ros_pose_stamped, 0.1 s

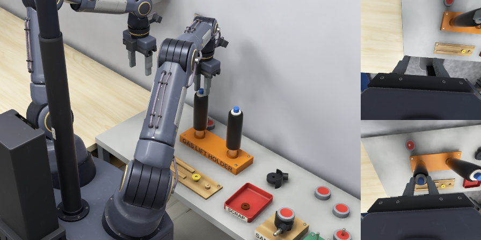R 562 70 221, 0 0 -100, -1 -100 0, 31. L 442 236 285, 1 0 -100, -1 -100 0, 66. Base. Camera -648 -991 1240, 59 56 -58, 70 -72 1
right_pose: {position: {x: 0.5620, y: 0.0701, z: 0.2207}, orientation: {x: 1.000, y: -0.004, z: -0.001, w: 0.001}}
right_gripper: {position: 0.0310}
left_pose: {position: {x: 0.4423, y: 0.2364, z: 0.2854}, orientation: {x: -1.000, y: 0.003, z: -0.003, w: 0.001}}
left_gripper: {position: 0.0657}
base: {forward: 0.0000, left: 0.0000, turn_left: 0.000}

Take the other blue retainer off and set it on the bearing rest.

right_pose: {position: {x: 0.5618, y: 0.0697, z: 0.2209}, orientation: {x: 1.000, y: -0.004, z: -0.001, w: 0.000}}
right_gripper: {position: 0.0000}
left_pose: {position: {x: 0.4424, y: 0.2363, z: 0.2853}, orientation: {x: -1.000, y: 0.003, z: -0.003, w: 0.001}}
base: {forward: -0.0001, left: -0.0001, turn_left: 0.000}
